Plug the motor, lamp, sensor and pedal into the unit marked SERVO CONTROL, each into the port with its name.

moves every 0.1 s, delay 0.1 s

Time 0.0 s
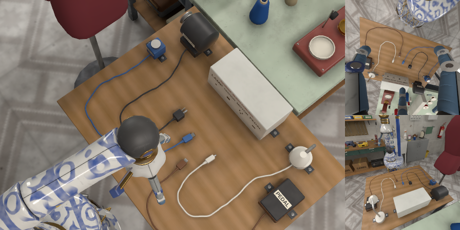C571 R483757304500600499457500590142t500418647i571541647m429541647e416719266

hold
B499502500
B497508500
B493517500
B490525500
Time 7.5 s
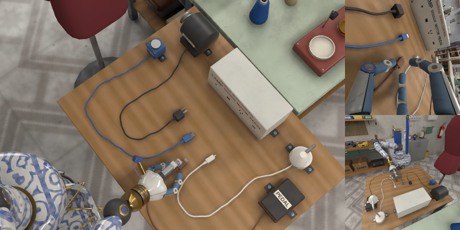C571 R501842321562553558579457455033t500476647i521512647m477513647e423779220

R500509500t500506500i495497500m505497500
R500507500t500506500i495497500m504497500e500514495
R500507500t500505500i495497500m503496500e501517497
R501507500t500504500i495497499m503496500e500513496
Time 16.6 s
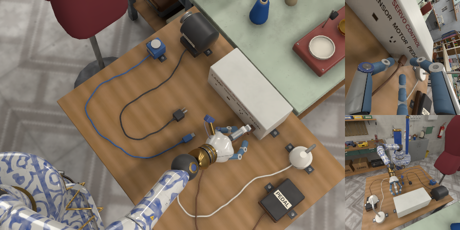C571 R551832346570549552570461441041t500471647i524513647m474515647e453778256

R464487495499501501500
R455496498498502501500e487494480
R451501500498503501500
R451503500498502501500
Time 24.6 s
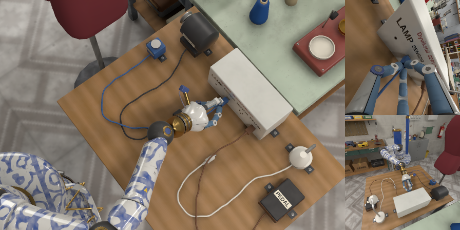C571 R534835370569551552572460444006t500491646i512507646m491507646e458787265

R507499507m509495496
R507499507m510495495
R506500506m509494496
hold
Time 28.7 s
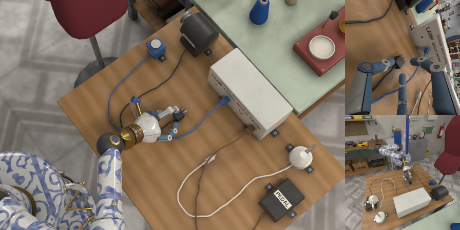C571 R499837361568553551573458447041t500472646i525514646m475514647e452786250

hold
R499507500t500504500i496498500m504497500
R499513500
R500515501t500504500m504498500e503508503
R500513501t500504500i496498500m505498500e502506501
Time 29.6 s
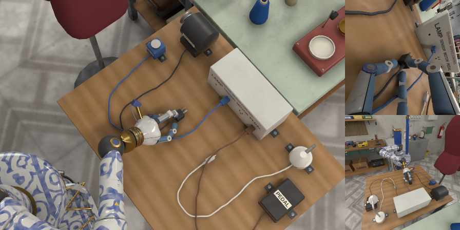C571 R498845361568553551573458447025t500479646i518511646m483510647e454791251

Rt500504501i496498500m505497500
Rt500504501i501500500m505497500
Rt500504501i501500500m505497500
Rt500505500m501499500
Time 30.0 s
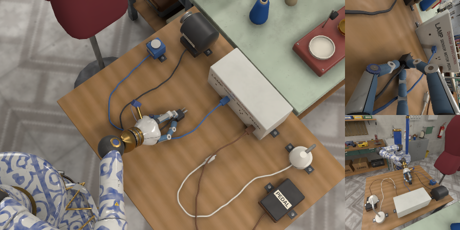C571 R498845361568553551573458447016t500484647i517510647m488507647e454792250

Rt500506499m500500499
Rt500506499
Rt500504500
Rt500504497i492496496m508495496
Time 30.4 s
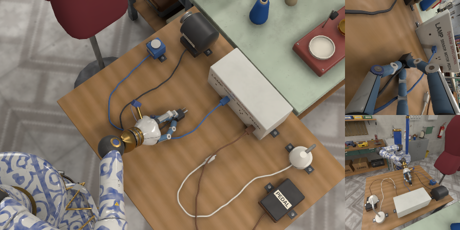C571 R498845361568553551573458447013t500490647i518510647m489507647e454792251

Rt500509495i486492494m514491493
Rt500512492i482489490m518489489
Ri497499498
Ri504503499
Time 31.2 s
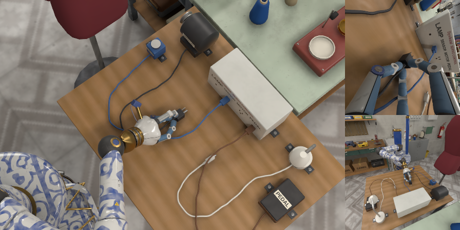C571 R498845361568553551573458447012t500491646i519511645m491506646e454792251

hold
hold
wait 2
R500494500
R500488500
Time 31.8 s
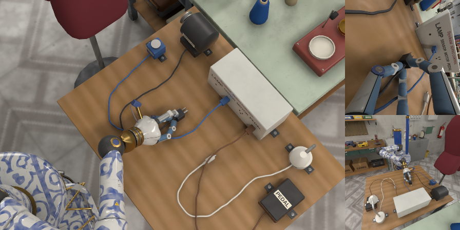C571 R498845361568553551573458447013t500492646i521513646m491506646e454792251

R500481500
R502476500
R507471499
R515469497501500500500
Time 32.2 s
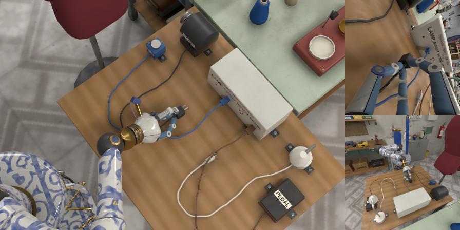C571 R499837361568553551573458447013t500492646i521513646m491506646e452786250

R527478495502501500500
R538490493503502499500
R543498493503502499500
R542501492503501499500
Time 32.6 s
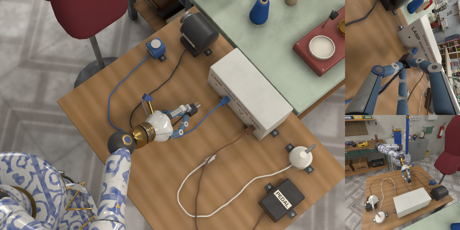C571 R510828359569552551572459445013t500492646i521513646m491506646e450781249

R541505491503501499500e503508501
R539509490503501500500
R531513490
R524515491
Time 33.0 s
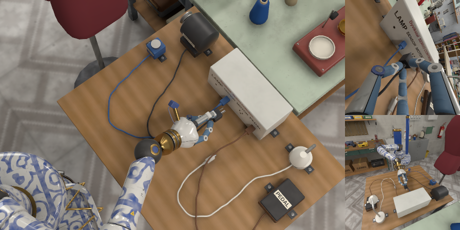C571 R526829356569549552571461442013t500492646i521513646m491506646e452784250

R518514496500501499500
R513511501
R507506501
R502502500
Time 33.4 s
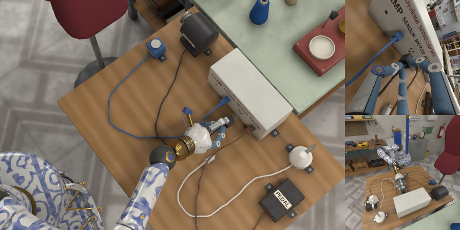C571 R537836353570549552571461441013t500492646i521513646m491506646e453789251

hold
hold
hold
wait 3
R503499503498496500500
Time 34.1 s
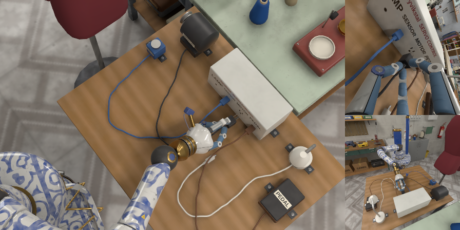C571 R537836353570549552571461441013t500492646i521513646m491506646e454789251

R507498505497492500500
R507498505
R505499503
R503500502
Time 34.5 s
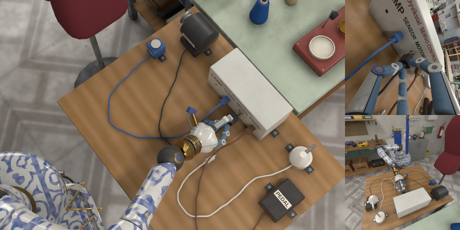C571 R539836355566550556575459447013t500492646i521513646m491506646e454784255

R502499502
hold
R501500501
hold
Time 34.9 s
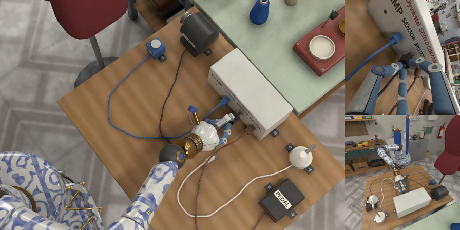C571 R540836356566550556575460447013t500492646i521513646m491506646e455784256

hold
hold
R502500502
R504500503
R505500504
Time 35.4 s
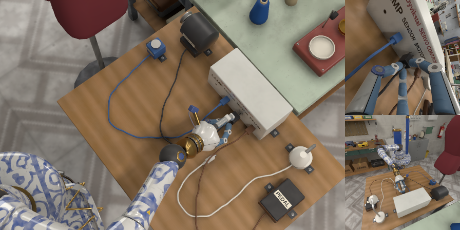C571 R541836356566550556575460447013t500492646i521513646m491506646e455784256

R506500504
R506500504
R506500504
R507501506
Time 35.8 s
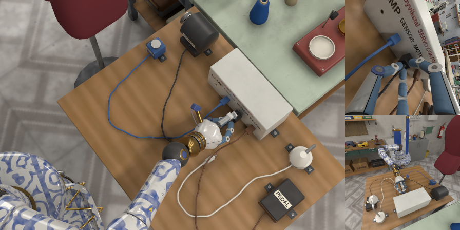C571 R543836357566550556575460447013t500492646i521513646m491506646e456784258

R508501507
R508501506
R508500506
Ri499499500
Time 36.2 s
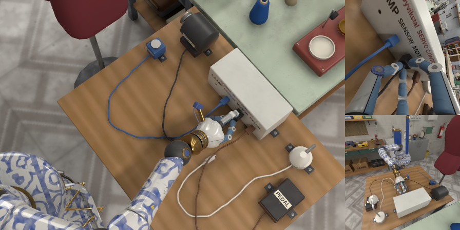C571 R544836358566550555575460447013t500492646i521513646m491506646e456784260

hold
hold
R503500503
R500500500
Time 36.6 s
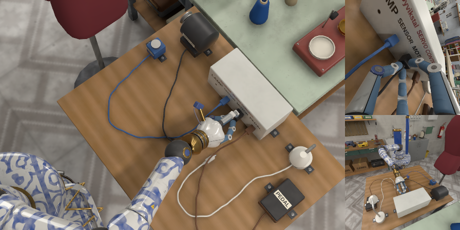C571 R544836358566551555575460447013t500491646i520512646m491505646e456784261

R499500499
R499499499
hold
hold
R499500499
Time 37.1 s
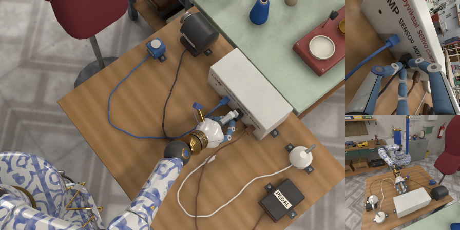C571 R544836358566550556575460447012t500492646i520512646m491506646e456784259

hold
hold
R499499499499500500500t500495500i494496501m498500500
Rt500483500i499499500m488506500
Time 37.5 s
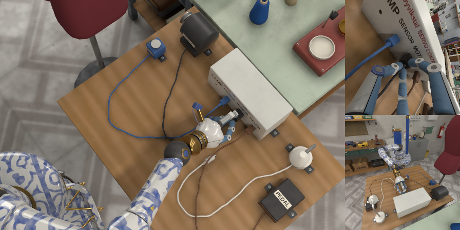C571 R544836358566550556575459447012t500492646i520512646m491506646e456785259

R498500498t500475499i505503500m481510500
R497499498501500501500t500481500i507504499
R494493495503502503500t500493501m492505501
R490487491505505505500t500501501i503501500m499501500
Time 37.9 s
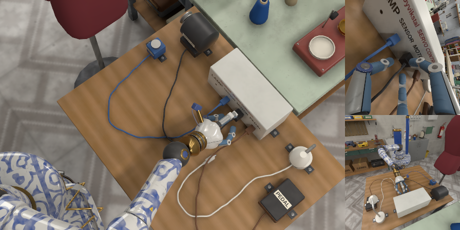C571 R542835357566550556575461447042t500469646i523513646m475514646e456784259

R488486488508508508500t500503500m502499500e492493485
R487489488510510510500t500502500
R490497490511510510500
R493506492511510510500i499500500
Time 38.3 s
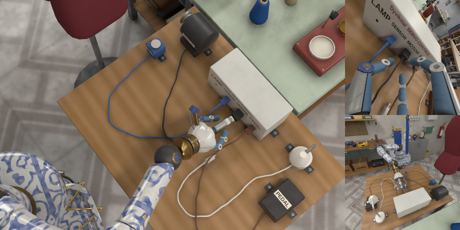C571 R538831353567551554572475435041t500472646i525514646m475514646e452782252

R494511494511510511500
R495511493511510511500
R501510487509509509500
R508509480506506506500
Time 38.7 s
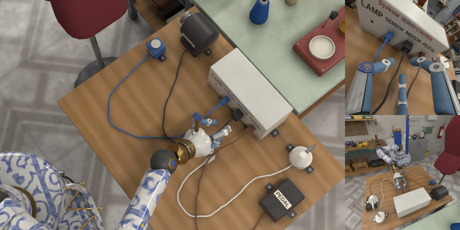C571 R535834350567553553563498422040t500472647i524514646m476514646e452790247

R510506474500502501500
R508504471494498495500
R502504473490495492500
R495505477487493490500
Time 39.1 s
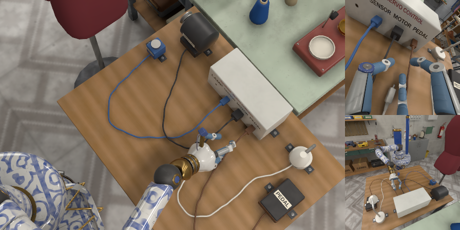C571 R538837339568553551560500420040t500472647i524514646m476514646e449791242

R489506483486492490500
R484506488487491491500
R479507490488491491500
R477507490488491492500e488491488
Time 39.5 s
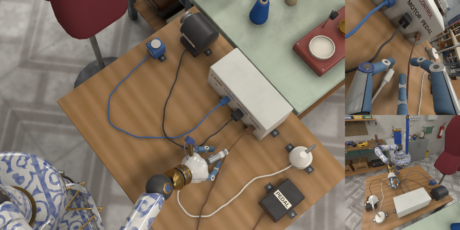C571 R533840330570553548568472432040t500472647i524514646m476514646e444788236

R478505490490492494500e488491489
R481503491493495495500e489495489
R488502494497497497500
hold
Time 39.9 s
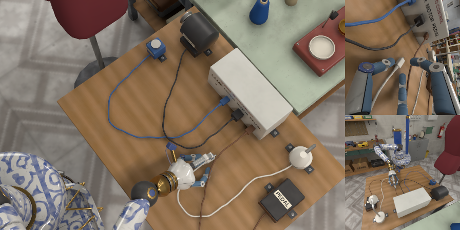C571 R523842326570553548570458443040t500472647i524514646m476514646e439786231

hold
hold
hold
R499501500t500505500i496498500m504498500
R499502500
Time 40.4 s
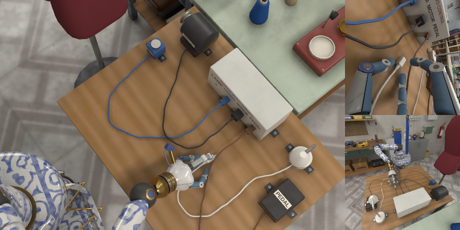C571 R523843326570553548571458444040t500472647i524514646m476514646e438786230

R499502500t500505500i496498500
R499503500t500505500i496498500m504498500
R499505500499500500500t500505500i496498500m504498500
R500506500t500505500i496498500m504498500
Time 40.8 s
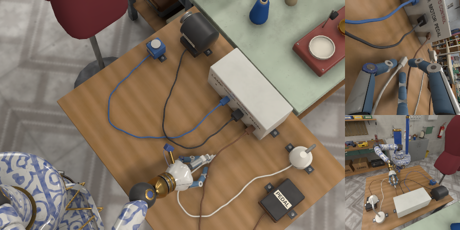C571 R522844326570553548571458444030t500478647i520512646m480512646e438787230

R500507501t500505500i496498500m504498500
R500507500t500505500i496498500m503497500
R501507499t500504500i496497500m502497500
R501507499500501501500t500503501i496497500m502496501
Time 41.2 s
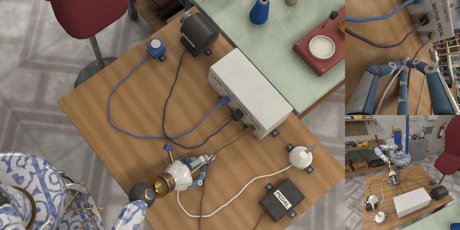C571 R522846326570553548571457444016t500487646i515509646m486511646e438789230

R501506500t500502501i496497500m501496501
Rt500501502i496498500m501495501
Rt500501502i496498500m501494501
Rt500499500i496498498m501494498
Rt500503498i491495495m506491495
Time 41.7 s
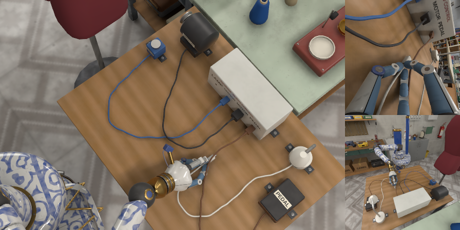C571 R522846326570553548571457443006t500493645i511506647m491510647e438790230

Rt500505498i490494495m508490495
Rt500504499i491495496m506492496
hold
Rt500504498i499500500m506492496
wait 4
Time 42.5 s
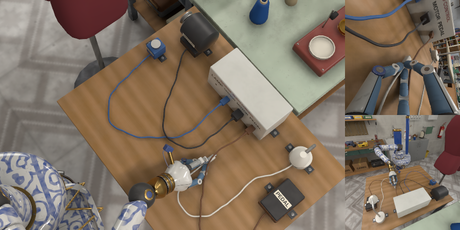C571 R522846326570553548571457443005t500494645i511506647m492510647e438790229

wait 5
R501498500
R502492500
R501481501
R500474502
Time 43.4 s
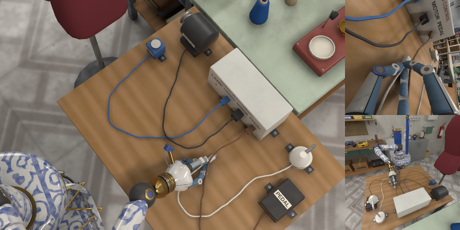C571 R523845326570553547571458443004t500494646i510506647m492509647e438788230

R500470508e498470509
R500469517500500499500e502472514
R499478530e511486519
R499490539501500499500e519501523
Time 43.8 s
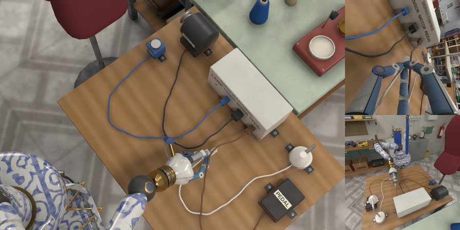C571 R522834329570553548571458443004t500494646i510506647m492509647e438777234

R498496544
R497499545501499498500
R498500545501499498500
R498501545
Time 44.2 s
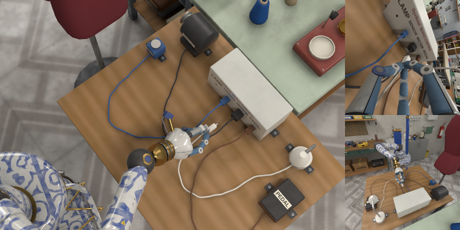C571 R522830349571551549570457443004t500494646i510506647m492509647e447779245

R496502544501500499500
R495504542501500498500
R494508536
R494512528
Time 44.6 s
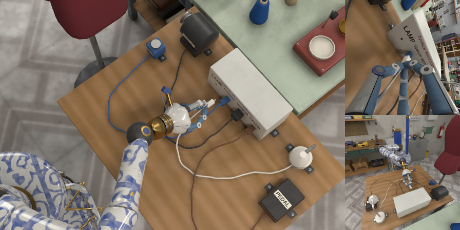C571 R521831368571550549570457443004t500494646i510506647m492509647e456784260

R499512520
R503509514
R503505507
R501502502
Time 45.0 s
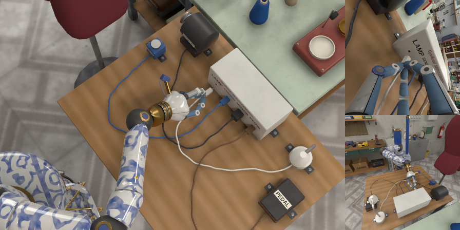C571 R521835378572549549569456443004t500494646i510506647m492509647e460789269

hold
hold
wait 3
R501498503500499500500
R503498505500498500500
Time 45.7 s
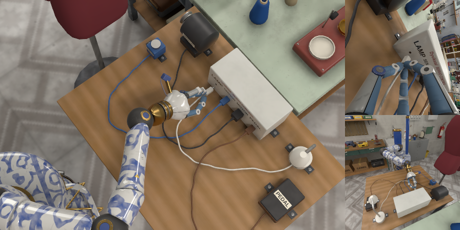C571 R521836379572549550569456443004t500494646i510506647m492509647e460789269

R504499504
R503499503
R503499503
R502500503
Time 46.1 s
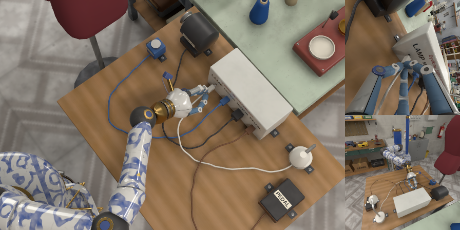C571 R523835380571549551570456444004t500494646i510506647m492509647e460789271

R502500502
hold
hold
hold
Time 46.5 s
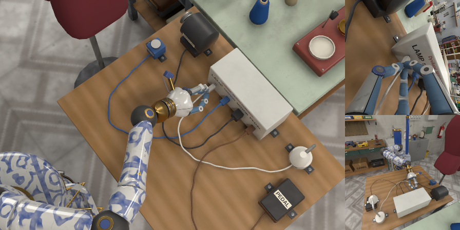C571 R523835381571549551570456444004t500493646i510506647m492509647e460789271

R503500502
R505500504
R507500505
R508499505500500499500e501498508
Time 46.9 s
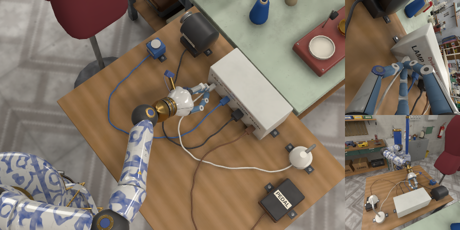C571 R524835382571549551571456444004t500493646i510506647m491508647e461789272

R508499506
R507499506m509496496
R507500506
hold
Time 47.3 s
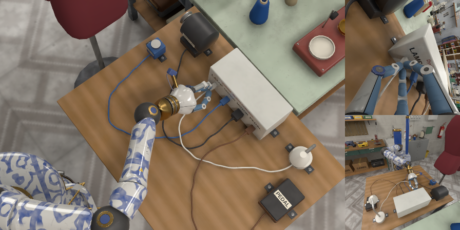C571 R526835383571549551570456444004t500493646i510506647m489506647e461788274

Rm508494496
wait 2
R502502502
R500503500
R499503500
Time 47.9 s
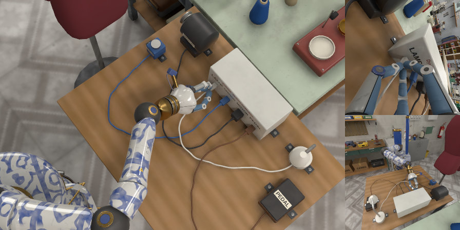C571 R526835383571549551570456444004t500494645i510506647m490507647e461788274

R498502499
hold
Rm506493496
hold
Rm505493497
hold
